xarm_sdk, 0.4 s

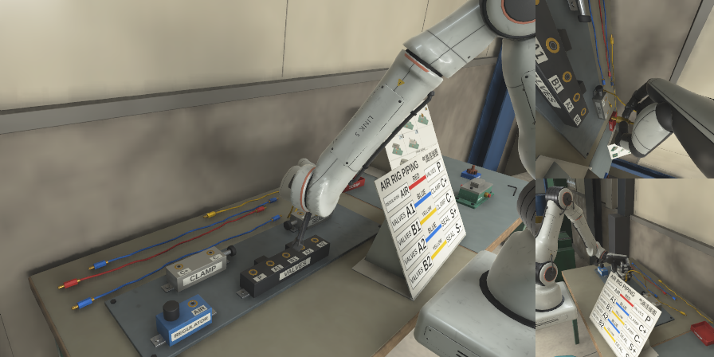R 540 32 164, 3 -84 -55, 100 1 3, 0, tips 25 51 154, 27 79 156, 8 57 91, -14 58 81, -31 58 73. Base. Camera 6 741 627, 65 -63 -42, -68 -73 5
arm.set_servo_cartesian([540.1, 32.0, 164.2, 177.3, 56.8, 88.6])
arm.set_gripper_position(0)
arm.move_thumb(25.3, 50.9, 154.5)
arm.move_index(27.4, 78.9, 155.9)
arm.move_middle(7.7, 57.1, 90.8)
arm.move_ring(-14.4, 58.2, 80.8)
arm.move_little(-30.8, 58.3, 73.2)
base.move(0.0, 0.0, 0.0)

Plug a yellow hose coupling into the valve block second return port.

arm.set_servo_cartesian([538.3, 30.2, 139.7, 181.1, 58.9, 90.3])
arm.move_thumb(27.9, 72.7, 142.6)
arm.move_index(30.3, 58.7, 143.8)
arm.move_middle(7.2, 57.4, 90.2)
arm.move_ring(-14.7, 58.5, 80.5)
arm.move_little(-30.2, 58.3, 73.0)
base.move(-0.1, 0.0, 0.0)
